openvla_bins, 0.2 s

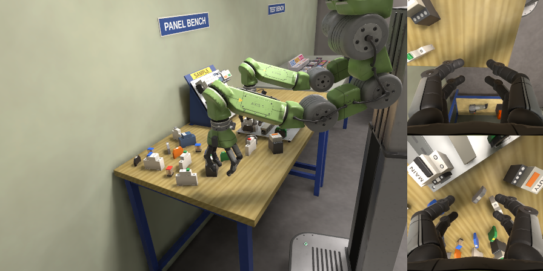R 226 -67 1266, 10 90 43, 47 34 -82, 73, tips 18 -45 146, 18 44 147, -18 44 146, -18 -44 146. L 69 109 893, 10 90 42, 83 16 -54, 40, tips 18 28 147, 18 -28 146, -18 -28 146, -18 28 146. Base. Camera 614, -10 -90 -42

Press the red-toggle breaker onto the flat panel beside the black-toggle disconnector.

128 134 115 120 64 96 148 128 128 128 128 128 128 128 128 128 128 128 128 128 128 128 128 128 128 82 128 128 128 128 128 128 128 128 128 128 128 128 128 128 128
